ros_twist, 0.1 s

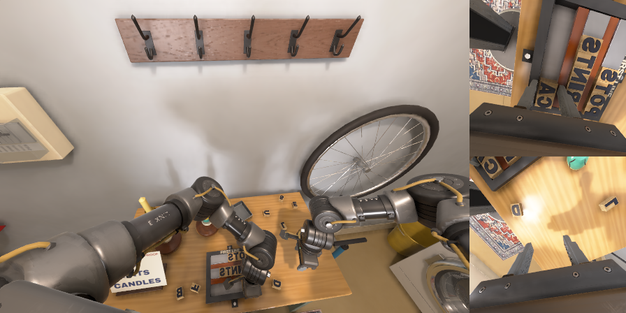R 395 -188 122, 0 0 -100, 100 4 0, 60. L 293 5 32, -3 10 -99, 95 31 0, 41. Base. Camera 133 16 827, 75 15 -65, 19 -98 0

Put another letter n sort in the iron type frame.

right_twist: {linear: {x: 0.000, y: 0.000, z: 0.000}, angular: {x: 0.00, y: 0.00, z: 0.00}}
right_gripper: {position: 0.060}
left_twist: {linear: {x: 0.000, y: 0.000, z: 0.022}, angular: {x: 0.00, y: 0.00, z: 0.00}}
left_gripper: {position: 0.048}
cmd_vel: {linear: {x: 0.000, y: 0.000}, angular: {z: 0.00}}
